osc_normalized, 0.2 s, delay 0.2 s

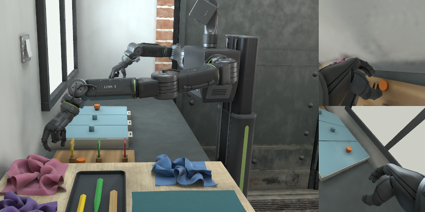R 410 -399 152, 0 1 -100, 99 10 0, 39, tips 13 13 104, 20 65 105, 6 66 105, -9 34 55, -18 33 50. L 732 333 77, 0 0 -100, -81 -58 0, 42, tips 13 -12 105, 20 -66 105, 6 -66 105, -8 -34 55, -18 -33 50. Base. Camera 695 1467 501, -26 -93 -25, -96 26 3

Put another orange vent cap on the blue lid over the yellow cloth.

[0.000, 0.000, 0.000, 0.000, 0.000, 0.000, 0.02, 0.000, 0.000, 0.000, 0.000, 0.000, 0.000, 0.000, 0.000, 0.000, 0.000, 0.000, 0.000, 0.000, 0.000, 0.000, 0.000, 0.000, 0.000, 0.000, 0.000, 0.000, -0.04, 0.000, 0.000, 0.000, 0.000, 0.000, 0.000, 0.000, 0.000, 0.000, 0.000, 0.000, 0.000, 0.000, 0.000, 0.000, 0.000, 0.000, 0.000]
